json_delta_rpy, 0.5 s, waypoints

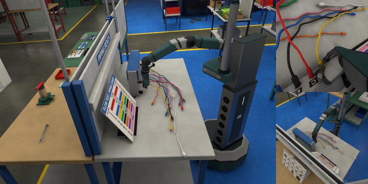R 344 637 54, 64 4 -76, -75 21 -62, 1, tips 23 36 105, 19 58 107, 7 45 63. Base. Camera -956 1319 964, 75 -36 -55, -48 -87 -9

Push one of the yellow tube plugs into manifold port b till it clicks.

{"arm": {"position": {"x": -11.2, "y": 0.5, "z": 15.0}, "rotation": {"roll": 0.3, "pitch": 0.0, "yaw": -0.1}, "grip": 0.07, "thumb": {"thumb_x": -0.1, "thumb_y": -4.9, "thumb_z": 1.1}, "index": {"index_x": -0.4, "index_y": 4.8, "index_z": 0.5}, "middle": {"middle_x": 0.0, "middle_y": 0.0, "middle_z": 0.1}}, "base": {"forward": 0.1, "left": 0.0, "turn_left": 0.0}}
